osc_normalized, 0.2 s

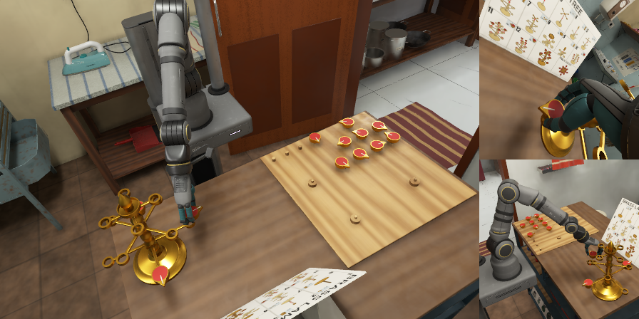R 477 -154 143, 0 1 -100, 87 -49 0, 35, tips 13 15 105, 18 62 105, 3 63 105. Base. Camera 1013 -186 830, -66 24 -71, 44 89 -12

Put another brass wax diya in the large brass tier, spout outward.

[-0.007, -0.015, -0.007, 0.001, 0.004, -0.015, 0.49, 0.006, 0.005, -0.004, 0.000, 0.000, 0.000, 0.000, 0.000, 0.000, 0.000, 0.000, 0.000]
